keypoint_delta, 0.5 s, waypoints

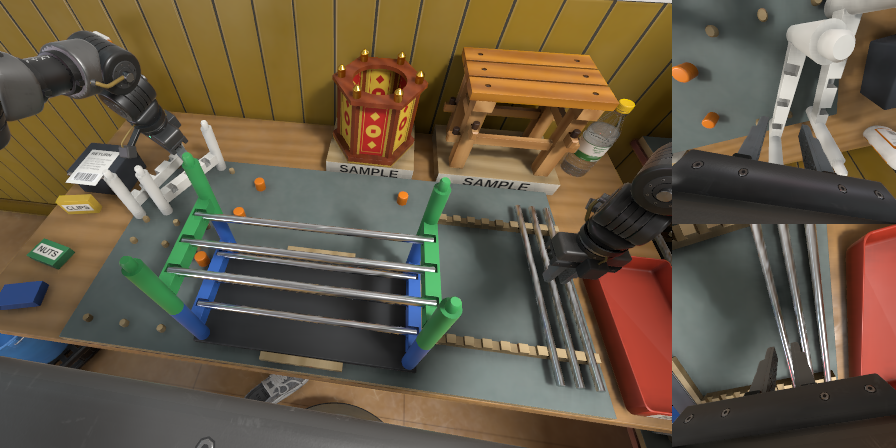R 449 598 297, 0 100 0, 99 0 -14, 20. L -393 559 616, 1 96 27, -82 -15 55, 43. Base. Head 9 54. Camera 714, 0 81 58, 100 0 0

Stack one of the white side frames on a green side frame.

R500500500 L500580499499500501499500501 B500500500
